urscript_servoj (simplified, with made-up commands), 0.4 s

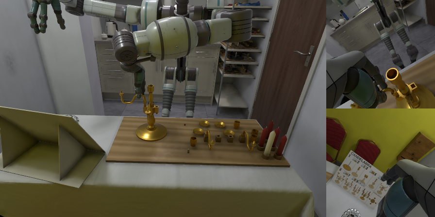R joints 33 97 14 113 89 -73 26, 604 -510 486, 0 0 -100, 100 0 0, 119, tips 21 -14 152, 30 130 154, 6 130 155. L joints 117 9 -99 77 128 -92 -105, 624 -135 219, 0 2 -100, 99 14 1, 3, tips 21 -44 152, 33 -67 154, 8 -67 154. Torso joints 452. Base. Camera 1419 96 565, -88 -14 -46, -16 99 1
right: servoj([0.5698, 1.6939, 0.2512, 1.9806, 1.5579, -1.2719, 0.4583])
right: rq_move(0)
right: set_thumb([0.021, -0.014, 0.152])
right: set_index([0.030, 0.130, 0.154])
right: set_middle([0.006, 0.130, 0.155])
left: servoj([2.0359, 0.1486, -1.7259, 1.3470, 2.2307, -1.6113, -1.8372])
left: rq_move(249)
left: set_thumb([0.021, -0.044, 0.152])
left: set_index([0.033, -0.067, 0.154])
left: set_middle([0.008, -0.067, 0.154])
set_torso([0.452])
set_base([0.000, 0.000, 0.0000])

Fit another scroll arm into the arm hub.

right: servoj([0.5699, 1.6948, 0.2518, 1.9805, 1.5587, -1.2718, 0.4584])
left: servoj([2.0342, 0.1462, -1.7441, 1.3440, 2.2326, -1.5954, -1.8496])
left: rq_move(255)
left: set_thumb([0.023, -0.068, 0.142])
left: set_index([0.030, -0.053, 0.148])
left: set_middle([0.008, -0.055, 0.147])
set_base([0.000, 0.000, 0.0002])
